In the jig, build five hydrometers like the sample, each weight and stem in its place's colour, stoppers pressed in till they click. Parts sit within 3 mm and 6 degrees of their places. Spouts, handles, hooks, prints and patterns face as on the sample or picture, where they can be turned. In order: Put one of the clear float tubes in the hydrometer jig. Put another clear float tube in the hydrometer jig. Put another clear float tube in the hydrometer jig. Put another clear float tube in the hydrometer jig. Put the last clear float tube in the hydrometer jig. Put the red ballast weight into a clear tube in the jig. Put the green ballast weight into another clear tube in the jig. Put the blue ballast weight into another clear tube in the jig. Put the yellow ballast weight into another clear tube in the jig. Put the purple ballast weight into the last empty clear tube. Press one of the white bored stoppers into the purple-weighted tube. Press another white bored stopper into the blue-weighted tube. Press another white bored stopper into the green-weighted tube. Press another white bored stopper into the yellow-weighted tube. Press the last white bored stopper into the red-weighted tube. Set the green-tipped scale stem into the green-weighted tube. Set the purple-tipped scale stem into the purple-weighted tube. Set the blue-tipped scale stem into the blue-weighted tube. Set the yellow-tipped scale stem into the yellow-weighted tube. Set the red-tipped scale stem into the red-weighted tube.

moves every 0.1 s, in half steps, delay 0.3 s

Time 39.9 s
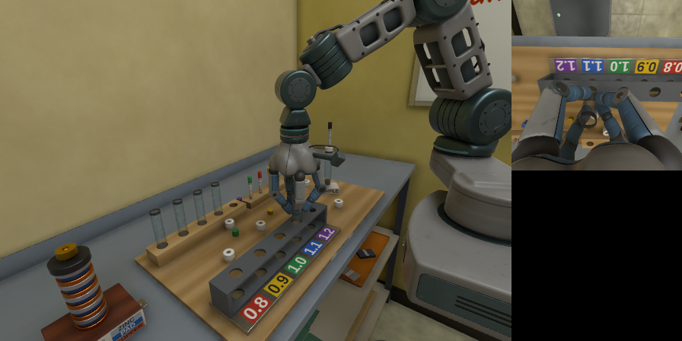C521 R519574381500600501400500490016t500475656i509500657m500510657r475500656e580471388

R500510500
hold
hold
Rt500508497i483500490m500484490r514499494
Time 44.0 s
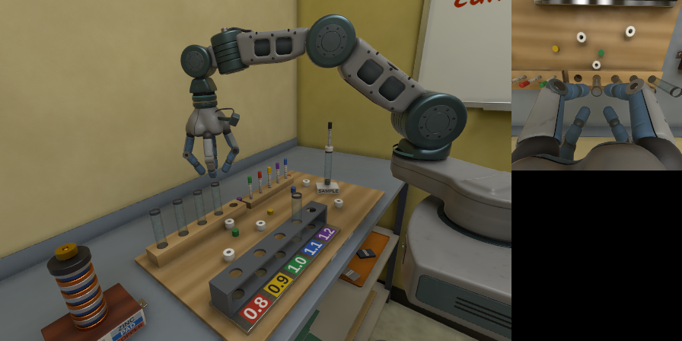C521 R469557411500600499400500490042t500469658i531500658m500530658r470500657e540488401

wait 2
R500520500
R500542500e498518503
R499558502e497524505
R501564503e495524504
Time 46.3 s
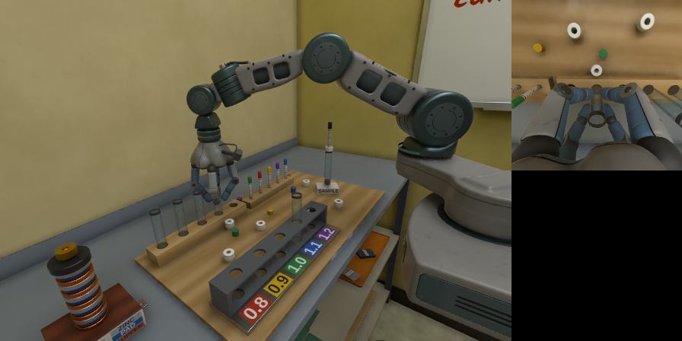C521 R469578412500600499400500490022t500480658i520500658m500521658r480500658e538495402

Rt500512495i484500491m500482491r516500491
R500498500t500512494i482500490m500481490r518500490
R500484500m500481490
R500464500r517500491
R500440500
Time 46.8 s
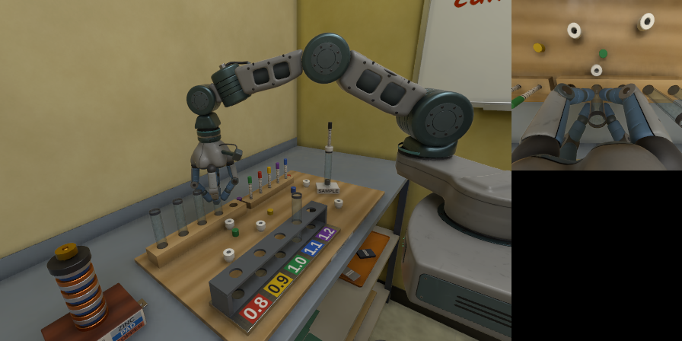C521 R469578412500600499400500490019t500482657i519500657m500520658r481500657e538495402

R507426497
R539440492
R573462484
R593474481
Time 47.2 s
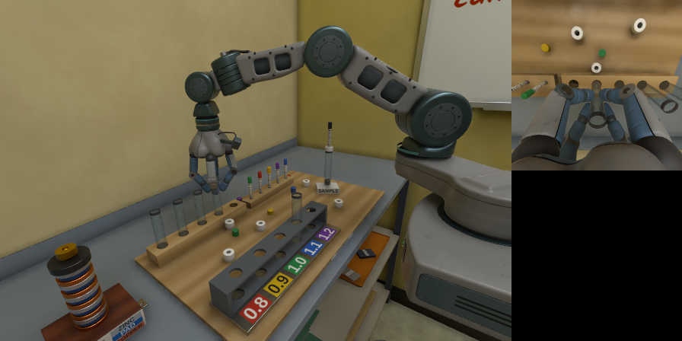C521 R469567411500600499400499490019t500482657i519500657m500520658r481500657e540491401

R596476480e590460491
R596478480
R597480478499502497500
R597482478
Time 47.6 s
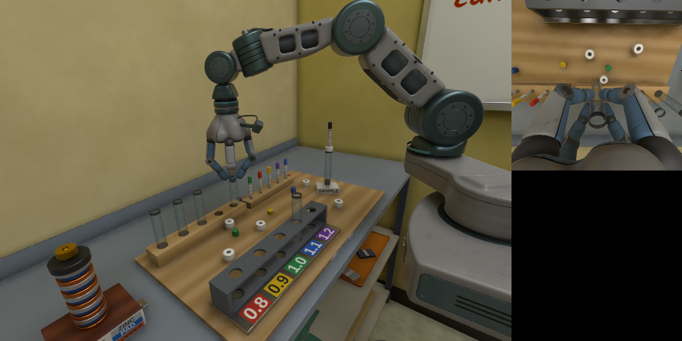C521 R486560408499600500400499490019t500482657i519500657m500520658r481500657e557481399

R597488478
R598490480
R598494480
R596500480
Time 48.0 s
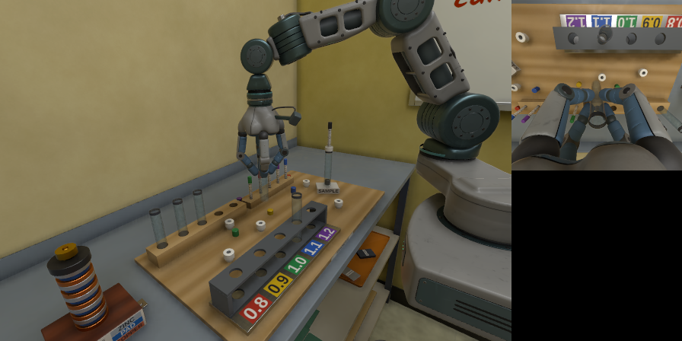C521 R510556402500600500400500491019t500482657i519500657m500520658r481500657e577473396

R586506481e574478480
R562514487
R537518491
R514514497
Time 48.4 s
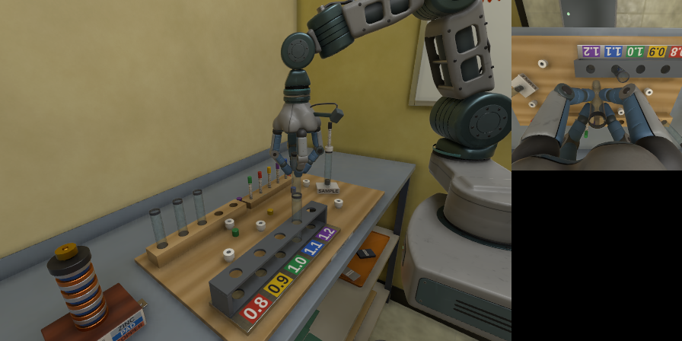C521 R527556399500600500400500491019t500482657i519500657m500520658r481500657e595467393

hold
hold
hold
hold
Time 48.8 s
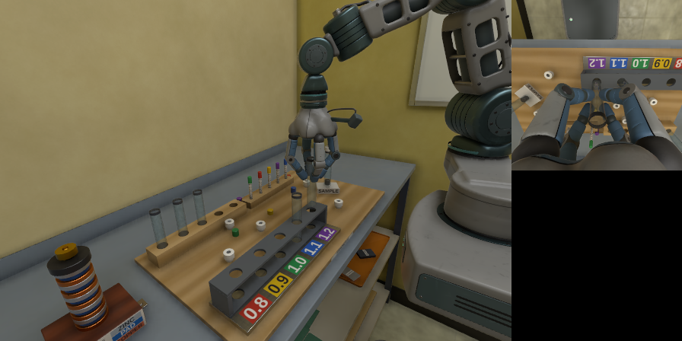C521 R532559397500600500400500491019t500482657i519500657m500520658r481500657e598466392

R500500500
hold
hold
hold
R501502498502500504500
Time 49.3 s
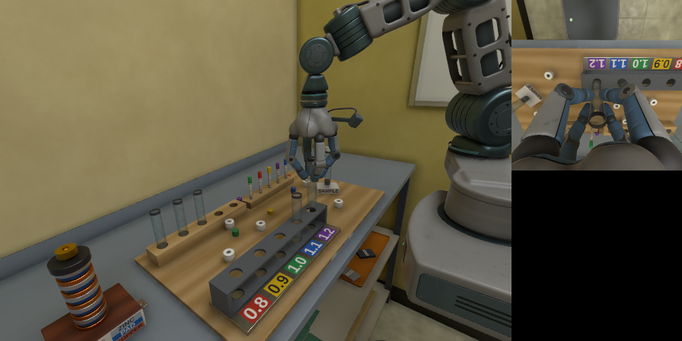C521 R532559397500600500400500491019t500482657i519500657m500520658r481500657e598466392

R503504495504500508500
R508504491506500509500
R508506491507500512500
R507506493508500513500
R508508496507500512500
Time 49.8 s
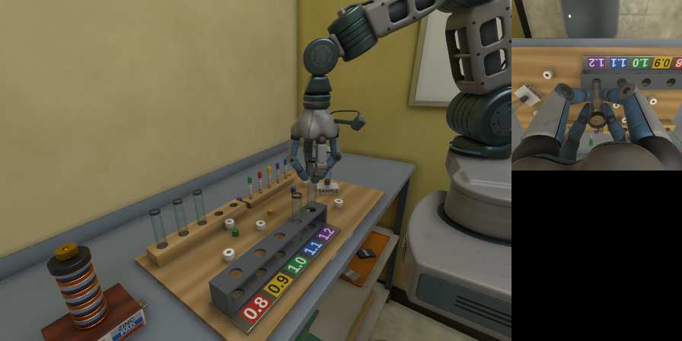C521 R533560396496600502400496491019t500482657i519500657m500520658r481500657e601465390

R506508499
R503510499502500501500
R500512500t500510496i483501491r517501491
R500512500
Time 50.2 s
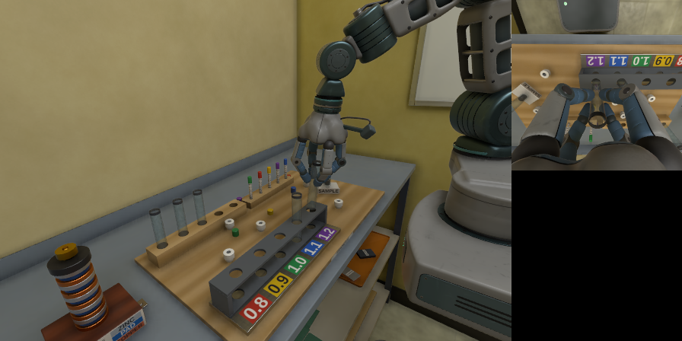C521 R534561396488599507401489491019t500482657i519500657m500520658r481500657e606464388

R500510500
R497510501498500499500
R496510502495500497500
R495510504496500495500
